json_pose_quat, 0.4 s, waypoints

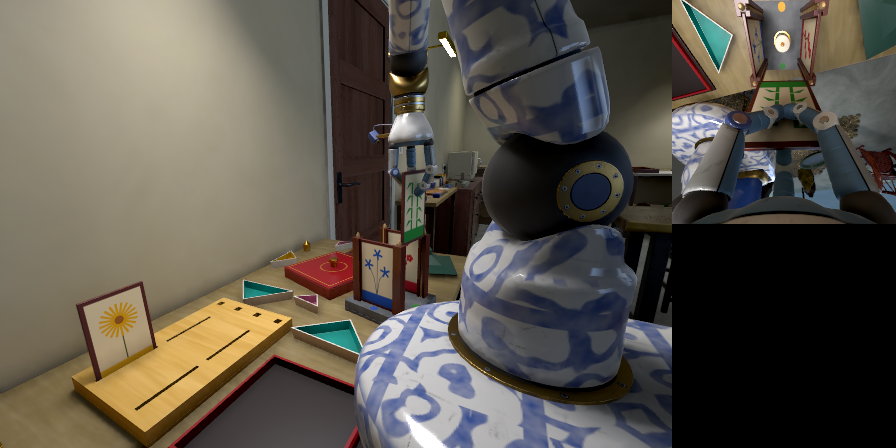R 265 -275 288, -6 0 -100, -69 -72 4, 1, tips 0 -7 146, 6 2 146, -10 6 147. Base. Camera 93 342 364, 49 -84 -23, -87 -49 -3
{"arm": {"position": [0.265, -0.275, 0.288], "rotation": [0.012, 0.927, -0.374, -0.029], "gripper": 0.001, "thumb": [0.000, -0.007, 0.146], "index": [0.006, 0.002, 0.146], "middle": [-0.010, 0.006, 0.147]}, "base": [0.000, 0.000, 0.000]}

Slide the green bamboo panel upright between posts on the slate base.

{"arm": {"position": [0.265, -0.275, 0.199], "gripper": 0.010, "thumb": [0.000, 0.009, 0.136], "index": [-0.016, -0.009, 0.130], "middle": [0.012, -0.007, 0.132]}}
